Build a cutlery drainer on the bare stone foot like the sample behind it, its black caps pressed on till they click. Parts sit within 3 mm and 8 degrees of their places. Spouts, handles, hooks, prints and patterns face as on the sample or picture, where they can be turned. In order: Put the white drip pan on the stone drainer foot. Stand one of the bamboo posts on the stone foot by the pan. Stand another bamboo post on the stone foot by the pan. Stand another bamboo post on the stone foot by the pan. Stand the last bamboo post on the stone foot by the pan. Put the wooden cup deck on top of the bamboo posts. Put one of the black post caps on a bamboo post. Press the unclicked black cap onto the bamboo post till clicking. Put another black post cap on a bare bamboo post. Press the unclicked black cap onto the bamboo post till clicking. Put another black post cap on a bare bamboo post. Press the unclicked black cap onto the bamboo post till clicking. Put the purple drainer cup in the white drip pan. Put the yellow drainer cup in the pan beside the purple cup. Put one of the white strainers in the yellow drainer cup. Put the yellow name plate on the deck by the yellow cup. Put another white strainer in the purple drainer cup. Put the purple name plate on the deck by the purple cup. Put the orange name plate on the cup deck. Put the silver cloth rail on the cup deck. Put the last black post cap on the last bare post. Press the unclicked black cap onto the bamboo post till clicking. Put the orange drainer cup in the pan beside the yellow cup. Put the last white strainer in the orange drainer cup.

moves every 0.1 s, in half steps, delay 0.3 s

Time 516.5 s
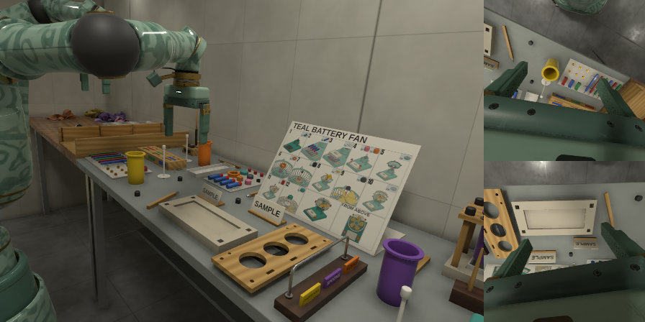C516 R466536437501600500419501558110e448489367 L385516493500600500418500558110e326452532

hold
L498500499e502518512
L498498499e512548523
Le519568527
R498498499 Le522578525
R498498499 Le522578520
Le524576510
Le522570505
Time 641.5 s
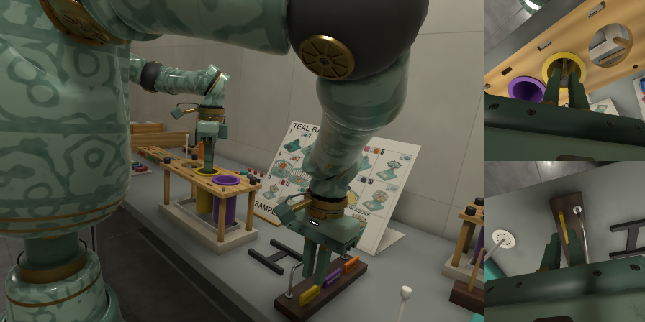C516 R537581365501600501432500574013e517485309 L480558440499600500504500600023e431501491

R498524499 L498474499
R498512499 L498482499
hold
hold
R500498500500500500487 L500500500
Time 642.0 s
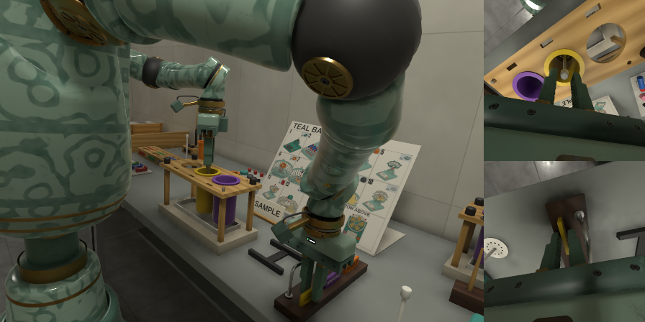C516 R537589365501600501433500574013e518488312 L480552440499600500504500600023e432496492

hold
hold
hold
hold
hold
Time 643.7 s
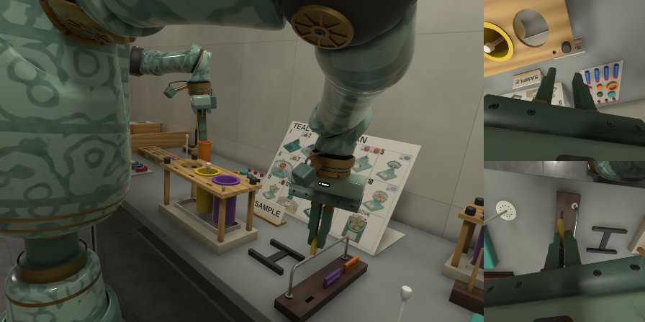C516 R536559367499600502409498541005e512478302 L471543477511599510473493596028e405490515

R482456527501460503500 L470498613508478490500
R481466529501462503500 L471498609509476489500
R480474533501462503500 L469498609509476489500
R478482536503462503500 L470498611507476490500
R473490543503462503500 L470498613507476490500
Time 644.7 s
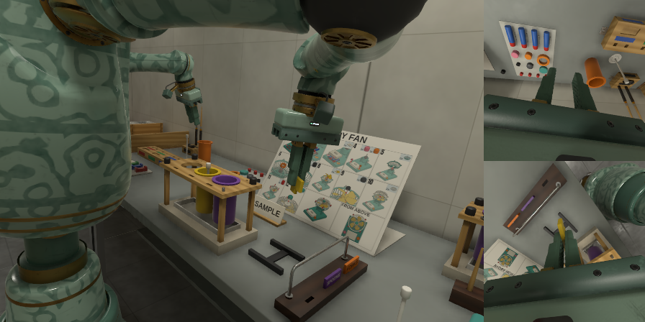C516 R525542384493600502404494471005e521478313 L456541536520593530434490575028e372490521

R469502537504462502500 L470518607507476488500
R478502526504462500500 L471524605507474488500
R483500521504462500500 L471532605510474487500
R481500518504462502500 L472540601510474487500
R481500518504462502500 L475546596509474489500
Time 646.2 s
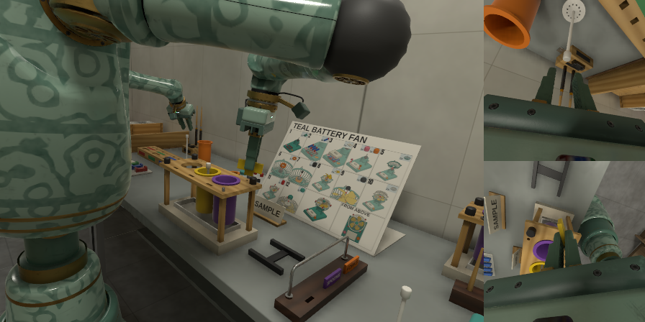C516 R506543407490599500479498402005e530485338 L439558594519582553407498536028e376498519

R474500520504462502500
R477500519504462500500
R477502519504462500500
R477502519504462502500
R477500519504462502500
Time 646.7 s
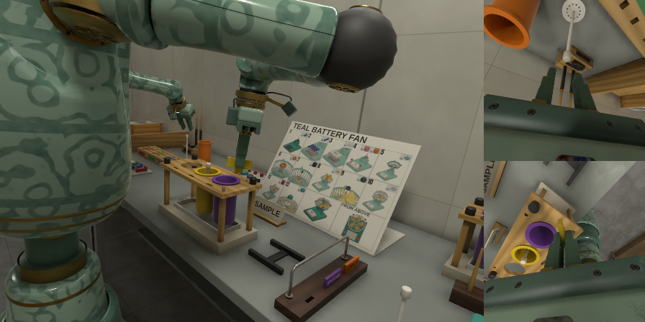C516 R500544413490599499514501401005e531488346 L439559594519582553407498536028e376498519

R478500517504462500500
R479502515503464499500
R477502514502462501500
R477500514504462502500
R479500515504462500500
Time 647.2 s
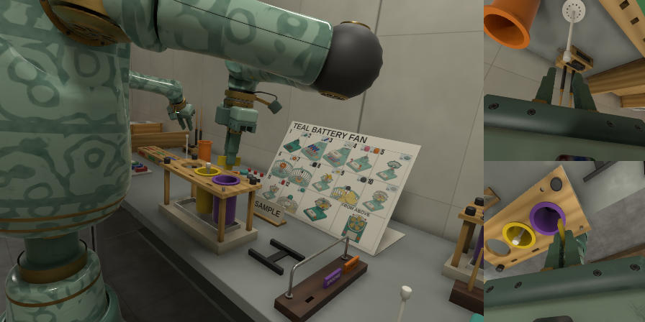C516 R494544418491600499547504412005e531490354 L439559594519582553407498536028e376498519

R479500513504462500500
R480500511503462499500
R482500512503462499500
R482502512503462499500
R483502510503462499500
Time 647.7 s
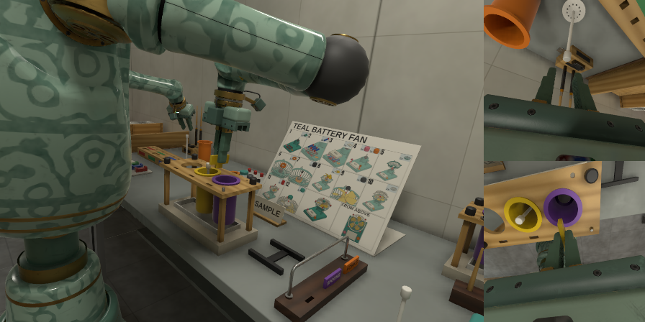C516 R488545422491600498575505434005e530493361 L439558594519582553407498536028e376498519

R484500508503462499500
R482500507503462499500
R484500508503462499500
R484500508503462499500
R479502509503462499500
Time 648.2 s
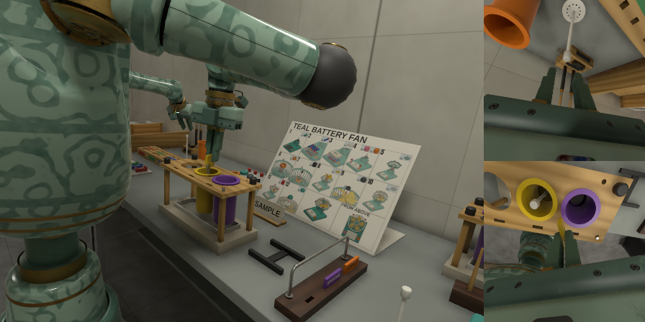C516 R483545425494600497595505468005e528495367 L439558594519582553407498536028e376498519

R476502510503462497500
R474502511503462497500
R476504511503462499500
R478506510503460499500
R482506507503462499500
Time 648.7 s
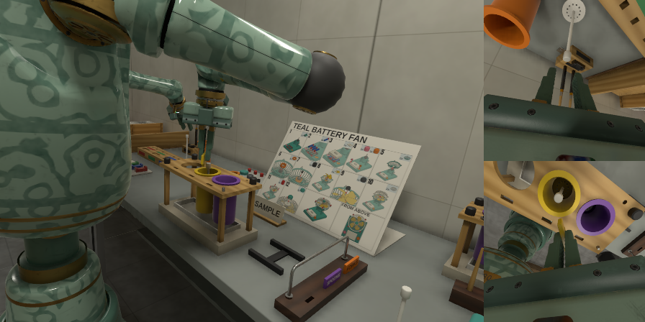C516 R478546428497600498600503503005e526497374 L439558594519582553407498536028e376498519

R484508506503462499500
R486508507503462499500
R489510506503462499500
R492510503503462499500
R493510501503464499500e489526500
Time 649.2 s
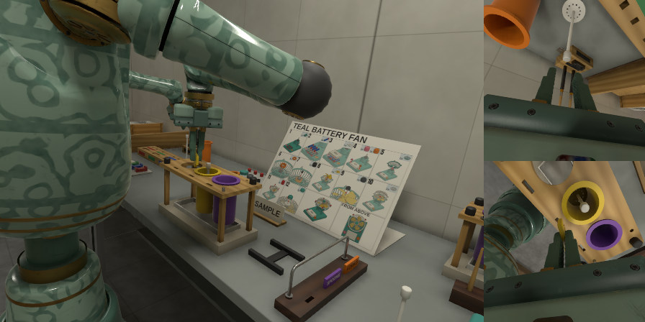C516 R473548430498600499593502538005e523501378 L439558594519582553407498536028e376498519

R496510500503466499500
R497510501503474499500
R500506500503484499500
hold
hold
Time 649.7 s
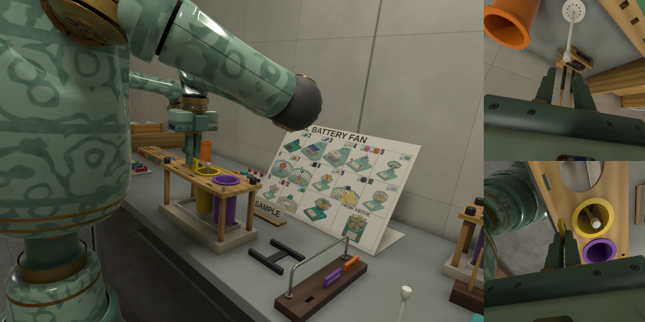C516 R472550431500600500578500563005e521507378 L439559594519582553407498536028e376498519

hold
hold
hold
L501498498
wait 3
R498506499498498499500
R499514497
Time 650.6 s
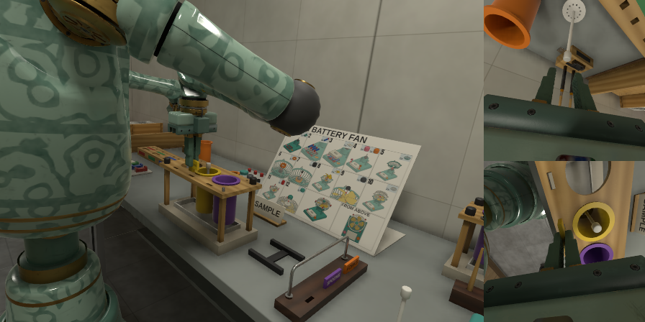C516 R472551431500600501575499566005e521507378 L440558594519582553407498536028e376498519

R499516497
R501512498
R500512500
R498514499
R497514501
R497512501
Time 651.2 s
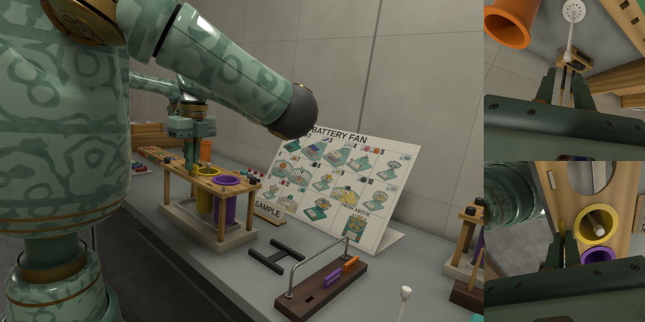C516 R472555431500600500574500567005e520510377 L440558594519582553407498536028e376498519

R498508499
hold
L501500498
hold
L500500500
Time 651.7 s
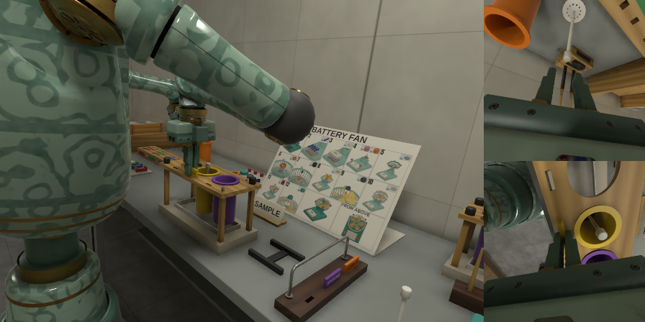C516 R472556431501600500574499567005e519511377 L439558594519582553407498536028e376498519

R498504499 L498508499500498500500
R498500499499500502510 L501520498
R500500500499500502509 L501534498
R501498498 L501542498
R499490497 L498536499
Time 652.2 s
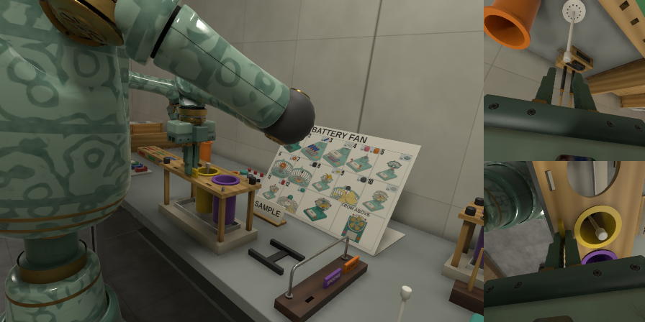C516 R471556431500600500574500567007e519511377 L439560594518582554406498535028e376499519

R498480499 L499524497
R500476500 L499512497
R500478500
R501486498
hold
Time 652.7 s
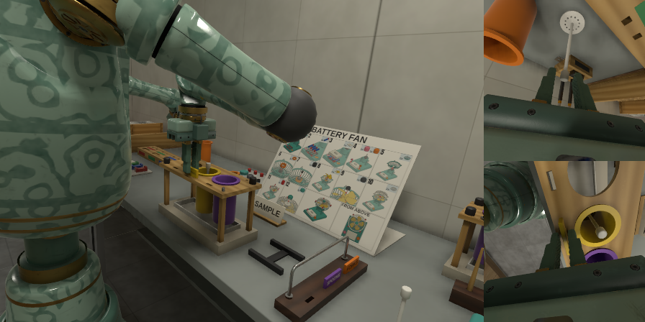C516 R471554431500600500574500567014e520509378 L440568594519582553406499535028e378503517

hold
L500500500500500500480
hold
hold
hold
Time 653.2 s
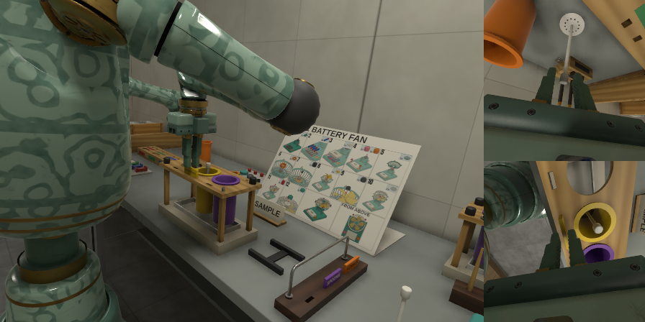C516 R472551431500600500574500567014e521507379 L439568594519582554406498535025e379503517

L500498500500500500496
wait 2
R498498499
hold
L499496497
R500488500500506500500 L499484497e494488504
R501474498500512500500 L501468498500502500500e487480505
R509460493501522498500 L504438495500514500500e472470510
R519452486500530500500 L507412488500526500500
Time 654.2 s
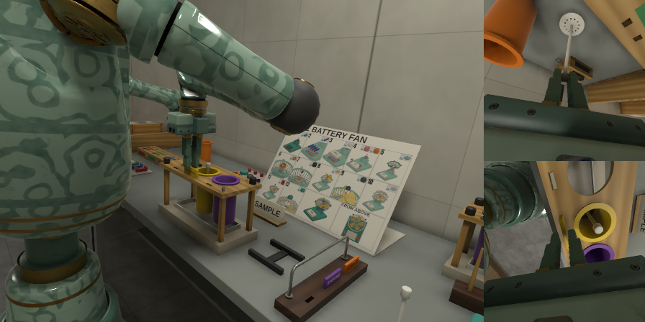C516 R472550431500600500576500565014e521506379 L439566594518582554406498535012e378502518

R533454477500536500500 L512400472500534500500
R546462467500538500500 L518402453500538500500
R564478456500540500500e526478422 L524416432500540500500
R579492446500538500500 L531426417500538500500
R586506441500536500500 L535442406498536499500
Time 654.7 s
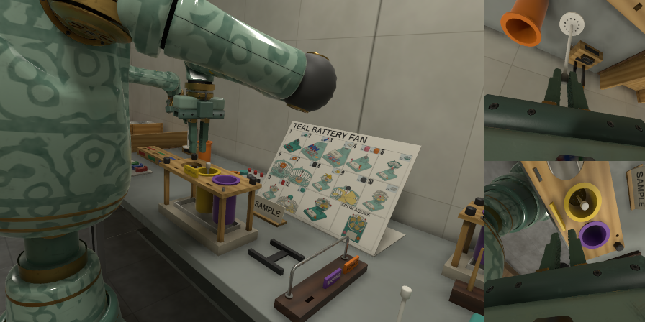C516 R480539425500600501592500540014e527495373 L443544587532582547419498558012e367493520

R591514439500534500500 L536454398498534499500
R593522439498534499500 L537466392498532499500
R591526439498534499500 L538474390500530500500
R593528439498534499500 L538478388499530502500
R593526439501534498500 L538480388497532501500
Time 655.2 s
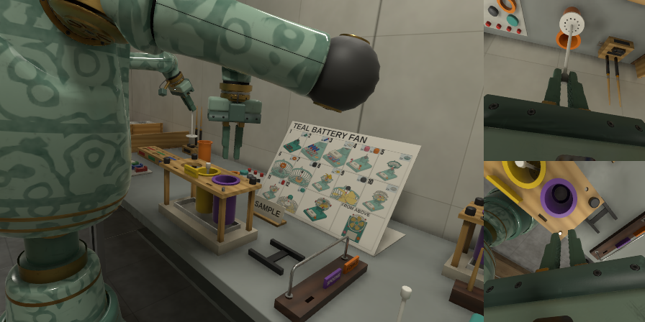C516 R501541411500600501599500511014e529493344 L451532564544582536438499578012e359488520

R591526439501534498500 L538480388498532499500e509490504
R591528439499534497500 L538482388498532499500e516494504
R588534441498534499500 L537480387498530499500
R587540443500536500500 L537482386500532500500
R581548447501536498500 L538482388500532500500
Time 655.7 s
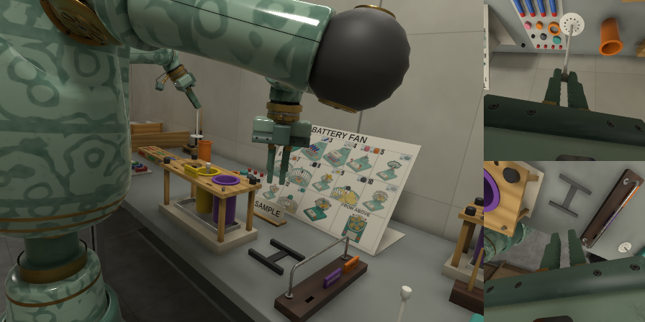C516 R525549394500600500598500479014e524490322 L460527535552583523461499592012e360487521

R572556452501538498500 L536482389500530500500
R560566460501540498500 L534480388498530499500
R546570469501540498500 L536480389498530499500
R531574478499538497500 L536480389499530502500
R518574488500534500500 L533482390500530500500
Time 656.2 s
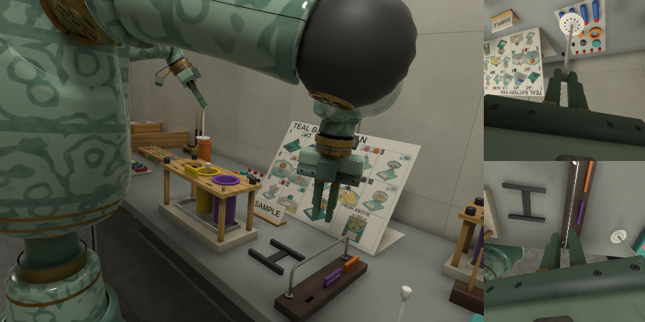C516 R546563381500600501585500447014e520491315 L470522506556582507488499599012e371487522

R508560497500524500500 L533482390500530500500
R503540499501516498500 L534480388498532499500
R499518502501508498500 L533480390498532499500
L531480390500530500500
R497500501 L531482390500528500500
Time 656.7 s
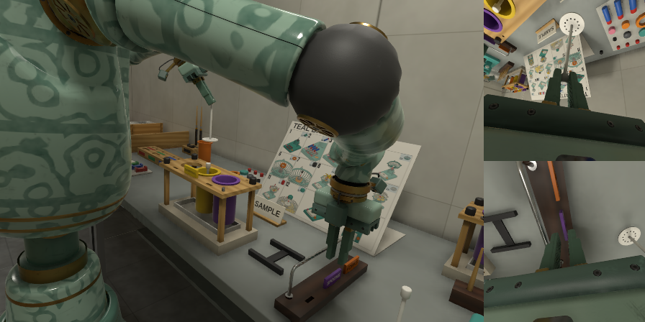C516 R551580377501600500568500426014e520497318 L480517473555583489519500598012e391487520

L532484388498528499500
L532492388498528499500
L531498391500530500500
L528514399500534500500
L525530409498536499500
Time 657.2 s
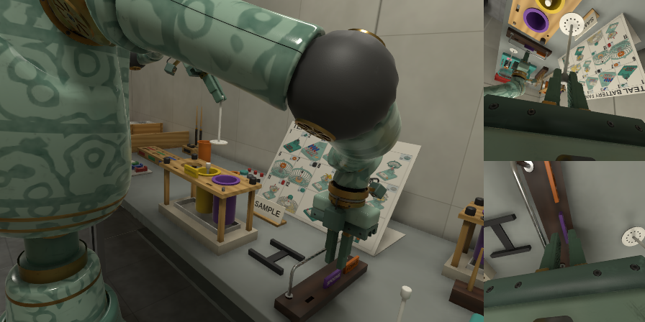C516 R551580378501600500567500426014e520497318 L489513444550583475544500590012e413484511

L518546432498536499500
L510554456499534497500
L502550479499526497500
L499536493500516500500
L496520498e496522494
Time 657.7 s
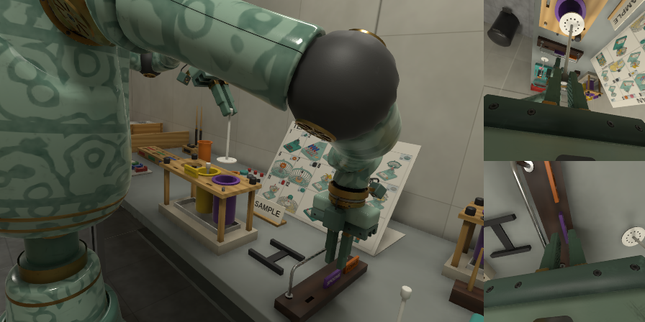C516 R551580378501600500567500426014e520497318 L494522426541583461568500573012e426492500

L498508499500502500500e499512497
Le500504500
hold
hold
hold
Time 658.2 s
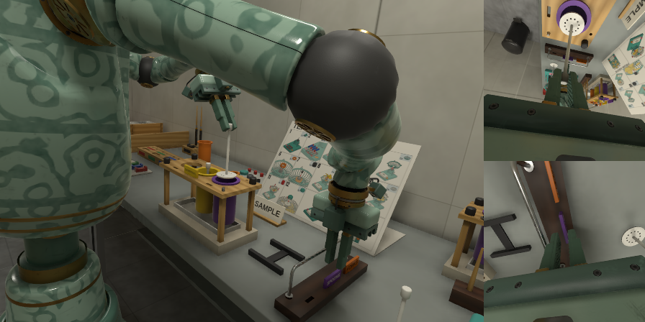C516 R550580378501600500567500426014e520497318 L494528425538583458573500568012e425497499

L499506502
L498516504
L498522504
L497526501502500501500
L498538499
L499552497
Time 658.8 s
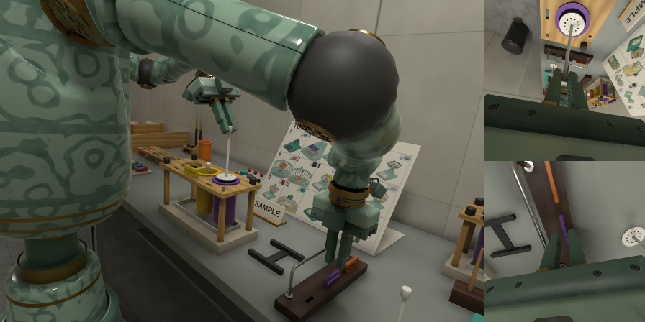C516 R551580378501600500567500426014e520497318 L494531425538583458573500568012e424499499

L500572500
L499582502
L500576500
L500560500
L498542499
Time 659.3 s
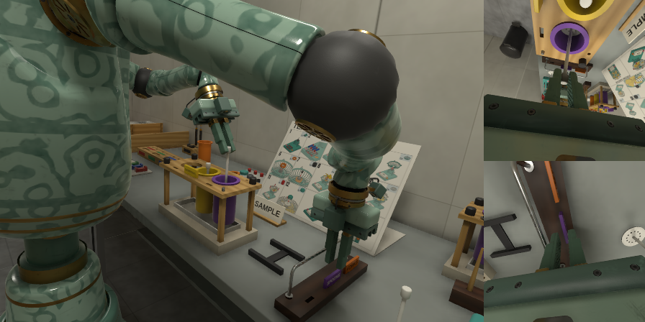C516 R551580378501600500567500426014e520497318 L493546425537583459574500568012e421509497

L497524501
L498510499
hold
L500500500
hold
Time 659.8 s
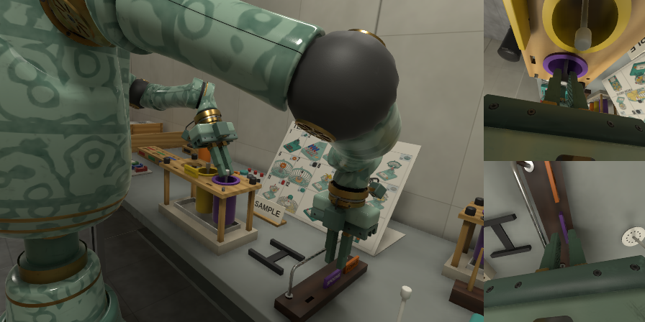C516 R551580378501600500567500426014e520497318 L493557425538583459574500568012e418515495

L500500500500500500511
R500508500
R500518500 L498496499
R498530499 L500488500
R498538499 L500478500
R498534499 L498472499
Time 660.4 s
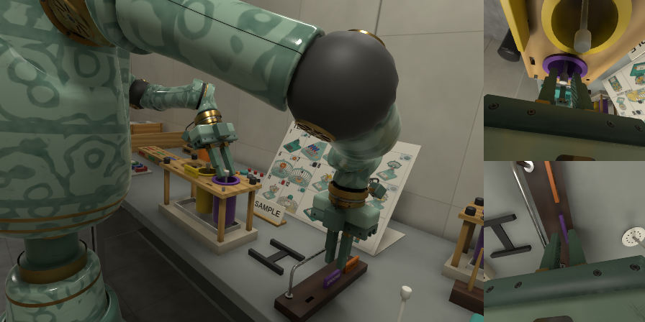C516 R551582378501600500567500426014e520498318 L493556425537583459574500568023e419515495

R500524500 L498472499
R499512502 L500484500
hold
L500498500
R499498497500500500486
